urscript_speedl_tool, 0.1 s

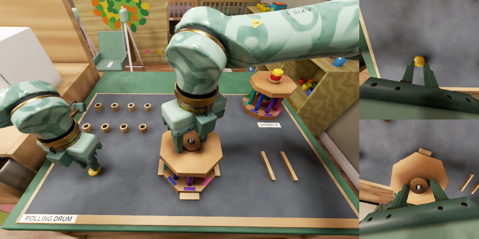R 27 295 210, 0 100 0, 87 0 49, 54. L -242 389 202, 0 100 1, 98 0 -22, 24. Base. Head 0 46. Camera 441, 0 73 69, 100 0 0

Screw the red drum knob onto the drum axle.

speedl(in_tool([0.004, 0.001, -0.087, 0.00, -0.01, -0.09]), a=5) # right
rq_move(130) # right
speedl(in_tool([0.000, 0.000, 0.000, 0.00, 0.00, 0.00]), a=5) # left
rq_move(200) # left
set_base([0.000, 0.000, 0.00])
set_head([0.00, 0.00])
